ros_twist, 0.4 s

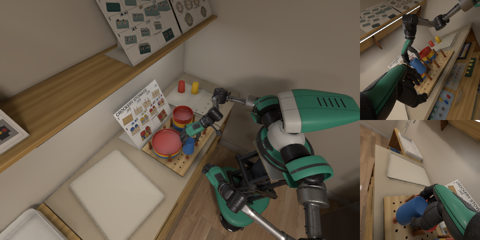R 543 -61 1090, 13 2 -99, 97 19 13, 50, tips 15 14 124, 21 80 125, 4 78 125, -12 73 122, -27 90 109. L 461 140 1085, 10 -36 -93, -24 90 -37, 31, tips 15 -24 125, 21 -70 125, 3 -70 125, -13 -71 122, -28 -72 110. Base. Camera 683 465 1895, -10 -65 -75, -99 11 4

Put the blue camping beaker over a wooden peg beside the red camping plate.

right_twist: {linear: {x: 0.002, y: -0.006, z: -0.127}, angular: {x: 0.02, y: 0.02, z: 0.00}}
right_gripper: {position: 0.036}
right_thumb: {thumb_x: 0.000, thumb_y: 0.000, thumb_z: 0.000}
right_index: {index_x: 0.000, index_y: 0.000, index_z: 0.000}
right_middle: {middle_x: 0.000, middle_y: 0.000, middle_z: 0.000}
right_ring: {ring_x: 0.000, ring_y: 0.000, ring_z: 0.000}
right_little: {little_x: 0.000, little_y: 0.000, little_z: 0.000}
left_twist: {linear: {x: 0.000, y: 0.000, z: 0.000}, angular: {x: 0.00, y: 0.00, z: 0.00}}
left_gripper: {position: 0.031}
left_thumb: {thumb_x: 0.000, thumb_y: 0.000, thumb_z: 0.000}
left_index: {index_x: 0.000, index_y: 0.000, index_z: 0.000}
left_middle: {middle_x: 0.000, middle_y: 0.000, middle_z: 0.000}
left_ring: {ring_x: 0.000, ring_y: 0.000, ring_z: 0.000}
left_little: {little_x: 0.000, little_y: 0.000, little_z: 0.000}
cmd_vel: {linear: {x: 0.000, y: 0.000}, angular: {z: 0.000}}
